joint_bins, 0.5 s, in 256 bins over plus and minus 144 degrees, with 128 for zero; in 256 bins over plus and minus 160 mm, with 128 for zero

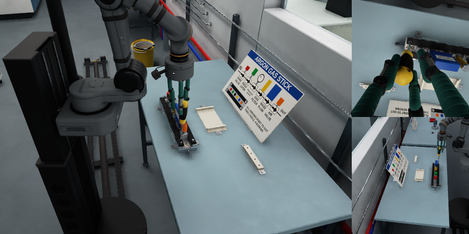R joints -4 6 -14 142 -16 60 -85, 390 6 222, 1 0 -100, -92 38 -1, 38. Torso joints 788. Base. Camera 384 -911 846, -1 81 -59, 100 1 0

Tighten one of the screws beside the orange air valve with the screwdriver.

119 144 130 126 128 128 178 57 128 128 128 128
